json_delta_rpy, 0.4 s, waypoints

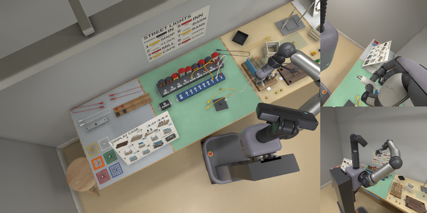R 307 -51 542, -27 -4 -96, -14 99 0, 1, tips 15 28 91, 16 45 92, 5 38 53, -8 36 47. Base. Camera -28 440 1687, 28 3 -96, -21 -97 -9

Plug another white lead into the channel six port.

{"arm": {"position": {"x": -0.8, "y": -5.7, "z": 0.1}, "rotation": {"roll": 0.3, "pitch": 0.0, "yaw": 0.0}, "grip": 0.00, "thumb": {"thumb_x": 0.8, "thumb_y": 11.9, "thumb_z": -6.1}, "index": {"index_x": 1.9, "index_y": -11.0, "index_z": -7.0}, "middle": {"middle_x": 0.0, "middle_y": 0.0, "middle_z": 0.1}, "ring": {"ring_x": 0.0, "ring_y": 0.0, "ring_z": -0.1}}}
